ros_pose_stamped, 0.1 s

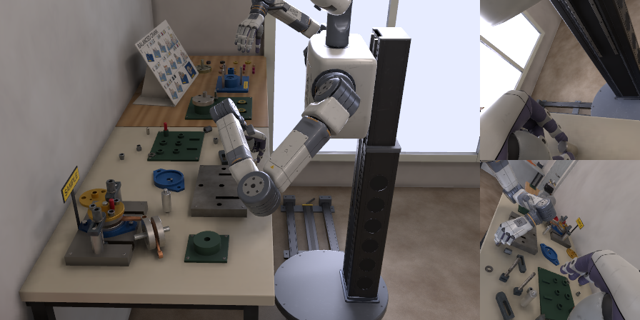R 316 -324 281, 10 29 -95, 33 89 30, 96, tips 15 -12 123, 21 106 124, 4 106 125, -13 107 122, -28 104 102. L 299 73 27, -1 -1 -100, 77 64 -1, 2, tips 15 -34 124, 16 -59 125, 6 -44 69, -10 -40 61, -21 -40 55. Camera 279 1551 842, 4 -88 -48, -100 -4 -1
right_pose: {position: {x: 0.3155, y: -0.3245, z: 0.2807}, orientation: {x: 0.173, y: 0.973, z: 0.152, w: 0.026}}
right_gripper: {position: 0.0960}
right_thumb: {thumb_x: 0.0150, thumb_y: -0.0121, thumb_z: 0.1231}
right_index: {index_x: 0.0211, index_y: 0.1057, index_z: 0.1242}
right_middle: {middle_x: 0.0040, middle_y: 0.1063, middle_z: 0.1253}
right_ring: {ring_x: -0.0125, ring_y: 0.1067, ring_z: 0.1216}
right_little: {little_x: -0.0281, little_y: 0.1044, little_z: 0.1022}
left_pose: {position: {x: 0.2988, y: 0.0727, z: 0.0268}, orientation: {x: -0.422, y: -0.907, z: 0.004, w: 0.001}}
left_gripper: {position: 0.0023}
left_thumb: {thumb_x: 0.0149, thumb_y: -0.0345, thumb_z: 0.1242}
left_index: {index_x: 0.0159, index_y: -0.0592, index_z: 0.1252}
left_middle: {middle_x: 0.0064, middle_y: -0.0443, middle_z: 0.0688}
left_ring: {ring_x: -0.0099, ring_y: -0.0399, ring_z: 0.0609}
left_little: {little_x: -0.0209, little_y: -0.0403, little_z: 0.0545}

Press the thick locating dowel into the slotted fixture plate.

right_thumb: {thumb_x: 0.0149, thumb_y: -0.0120, thumb_z: 0.1231}
left_pose: {position: {x: 0.2988, y: 0.0727, z: 0.0278}, orientation: {x: -0.422, y: -0.907, z: 0.004, w: 0.001}}
left_gripper: {position: 0.0000}
left_thumb: {thumb_x: 0.0160, thumb_y: -0.0456, thumb_z: 0.1208}
left_index: {index_x: 0.0176, index_y: -0.0488, index_z: 0.1216}
left_middle: {middle_x: 0.0064, middle_y: -0.0443, middle_z: 0.0663}
left_ring: {ring_x: -0.0100, ring_y: -0.0400, ring_z: 0.0589}
left_little: {little_x: -0.0210, little_y: -0.0402, little_z: 0.0528}
